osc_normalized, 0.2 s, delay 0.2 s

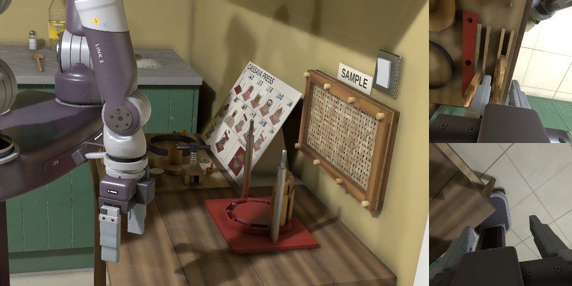R 311 -159 143, 0 0 -100, 0 -100 0, 94. L -30 500 153, 0 0 -100, -86 -50 0, 33. Base. Camera 653 -962 624, -23 92 -33, 96 26 7

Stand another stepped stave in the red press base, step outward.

[0.000, 0.000, 0.000, 0.000, 0.000, 0.000, -1.00, 0.001, -0.001, -0.084, 0.007, 0.001, 0.000, 0.30, 0.000, 0.000, 0.000]
